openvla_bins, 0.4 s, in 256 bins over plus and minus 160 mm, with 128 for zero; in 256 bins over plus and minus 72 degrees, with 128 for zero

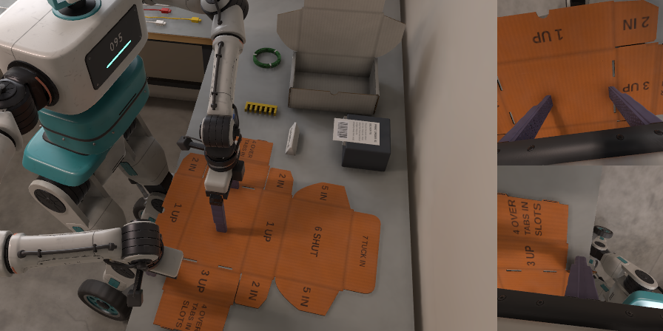R -203 220 1096, -10 36 93, -96 -27 0, 0. L -49 95 1234, 4 63 78, 21 -77 61, 116. Base. Camera 1040, 0 -62 -78

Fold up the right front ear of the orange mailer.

136 88 145 118 138 120 0 128 128 128 128 128 128 231 128 128 128
